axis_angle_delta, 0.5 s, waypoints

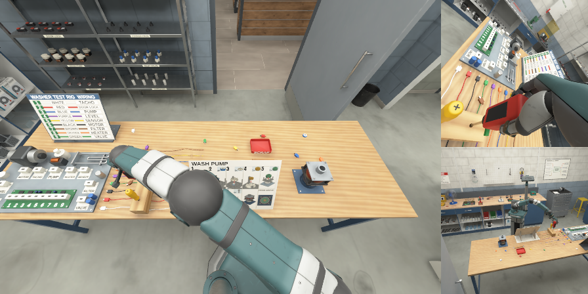R 28 742 252, 13 4 -99, -20 98 1, 39, tips 12 20 127, 24 70 125, 3 77 126. Base. Head 35 56. Camera -2 215 915, 46 32 -83, 57 -82 0

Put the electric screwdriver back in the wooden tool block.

position: 0.0 0.0 -0.6; rotation: 0.20 0.76 0.62 0.1; gripper: 2.4; thumb: 0.3 3.9 -1.1; index: -0.2 -1.9 -0.7; middle: 0.2 -1.9 -0.6
base: 0.0 0.0 0.0
head: -0.1 -0.1
